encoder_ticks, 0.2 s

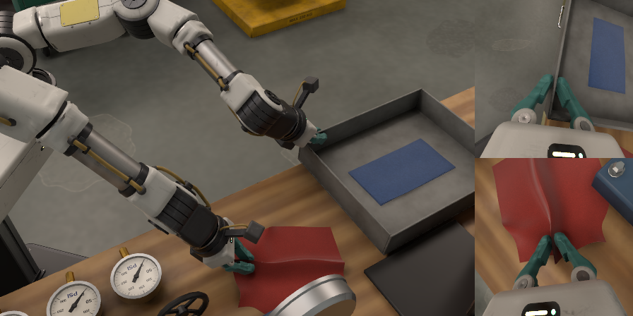R joints -20 43 -10 94 -135 -11 -43, 609 -59 17, 55 16 -82, 27 -96 0, 2. L joints 31 75 66 70 62 -71 95, 680 248 51, 52 53 -67, 71 -70 0, 3. Torso joints 634. Camera 710 -485 757, -18 65 -73, 96 26 0
1826,2534,1931,3121,511,1921,1553,2,2397,2906,2801,2848,2754,1244,3131,3,634

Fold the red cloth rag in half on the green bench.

1809,2535,1922,3120,512,1918,1566,0,2397,2906,2801,2849,2753,1244,3132,0,634
